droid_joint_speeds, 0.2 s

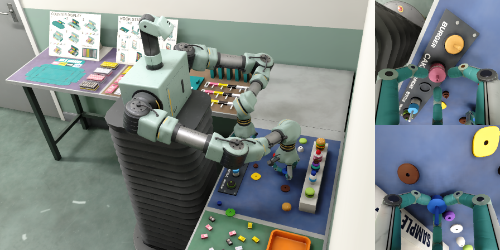R joints 73 2 -92 64 -134 96 99, 543 32 16, 0 0 -100, -42 91 0, 27, tips 0 -23 131, 18 10 131, -18 10 131. L joints 71 33 -97 128 -147 105 124, 342 114 39, 0 0 -100, 50 86 0, 42, tips 0 30 132, 25 -14 132, -25 -14 132. Torso joints 390. Base. Camera 732 -1162 1262, -36 69 -62, 92 37 -11

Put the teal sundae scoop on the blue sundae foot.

[0.06, 0.16, -0.03, 0.66, -0.08, 0.18, 0.38, 0.91, 0.000, 0.000, 0.000, 0.000, 0.000, 0.000, 0.000, 0.000, 0.000, 0.18, 0.32, 0.09, -0.12, 0.34, -0.14, -0.55, 0.69, 0.000, 0.000, 0.000, 0.000, 0.000, 0.000, 0.000, 0.000, 0.000, 0.000, 0.000, 0.000, 0.00]
